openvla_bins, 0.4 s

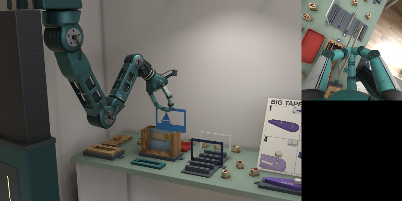R 78 32 1708, 48 87 -8, -49 19 -85, 0, tips 0 -9 152, 6 3 150, -5 3 150. Camera 642, -2 -97 -22

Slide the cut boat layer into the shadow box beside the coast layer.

98 121 171 130 128 127 62 128 128 128 128 128 128 127 127 129
